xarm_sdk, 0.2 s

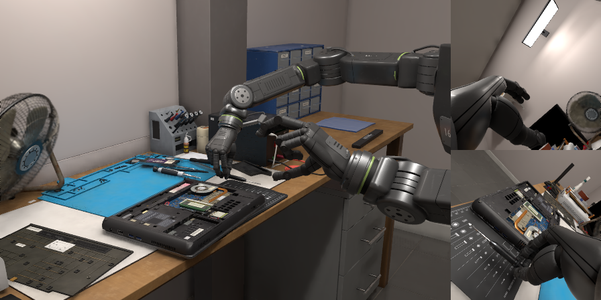R 566 -320 42, -1 1 -100, 62 79 0, 5, tips 12 26 105, 20 44 106, 5 43 106, -8 36 47, -18 35 43. L 559 152 236, 81 -47 -34, -30 17 -94, 58, tips 13 -3 105, 20 -72 105, 5 -75 105, -9 -34 55, -18 -32 50. Camera 731 846 450, -14 -95 -28, -99 14 0
right.set_servo_cartesian([565.6, -319.8, 42.0, -179.9, -0.9, 142.0])
right.set_gripper_position(56)
right.move_thumb(12.2, 25.7, 105.1)
right.move_index(19.7, 44.0, 105.8)
right.move_middle(4.9, 43.3, 105.6)
right.move_ring(-8.5, 35.5, 46.7)
right.move_little(-18.3, 34.9, 42.6)
left.set_servo_cartesian([558.9, 151.6, 236.3, -110.0, -0.2, -119.8])
left.set_gripper_position(607)
left.move_thumb(12.8, -3.1, 104.8)
left.move_index(19.6, -71.8, 105.5)
left.move_middle(5.4, -74.9, 105.2)
left.move_ring(-8.6, -34.0, 55.2)
left.move_little(-18.0, -32.5, 49.9)

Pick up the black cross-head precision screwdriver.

right.set_servo_cartesian([567.7, -297.1, 84.2, -179.9, -1.0, 129.5])
right.set_gripper_position(0)
right.move_thumb(14.3, 44.6, 98.4)
right.move_index(17.8, 35.9, 102.6)
right.move_middle(4.4, 35.8, 101.8)
right.move_ring(-8.8, 34.9, 47.2)
right.move_little(-17.9, 34.9, 42.5)
left.set_servo_cartesian([558.4, 151.6, 236.3, -109.9, -0.4, -119.8])
left.set_gripper_position(396)
left.move_thumb(12.8, -14.2, 104.8)
left.move_index(19.6, -60.8, 105.4)
left.move_middle(5.4, -62.9, 105.3)
left.move_ring(-8.6, -34.2, 55.1)
left.move_little(-17.1, -32.9, 50.5)
